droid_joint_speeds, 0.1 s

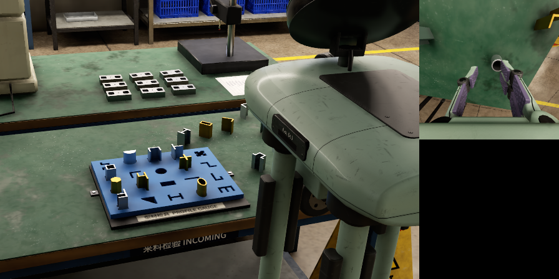R joints 84 99 -80 100 -79 98 4, 645 -271 82, 0 1 -100, 24 -97 -1, 46. Torso joints 620. Base. Camera -737 597 851, 84 -31 -44, -33 -94 4

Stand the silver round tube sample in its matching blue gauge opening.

[-0.01, -0.04, -0.06, -0.14, -0.06, -0.03, -0.15, 0.62, 0.000, 0.000, 0.000, 0.00]
